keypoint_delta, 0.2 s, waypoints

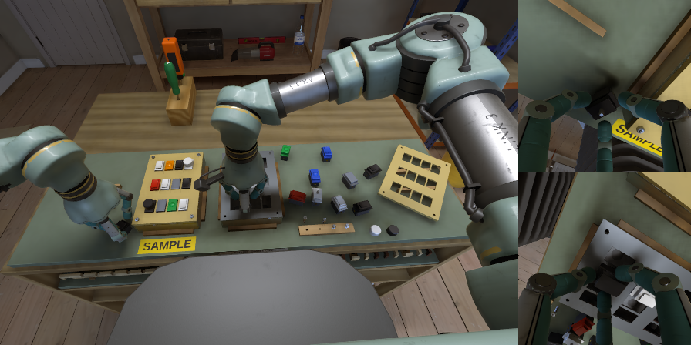R -32 496 305, 0 100 -6, -7 6 100, 28, tips 0 -20 145, 20 11 146, -20 11 146. L -322 523 252, 0 100 0, 41 0 91, 38, tips 0 27 147, 23 -13 146, -23 -14 147. Base. Head -4 52. Camera 581, 0 79 61, 100 0 0

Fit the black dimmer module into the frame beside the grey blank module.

R500500500500499496500500505t500497501i501500500m499501500 L500504500502500504498500496i501500500m500500500 B500500500
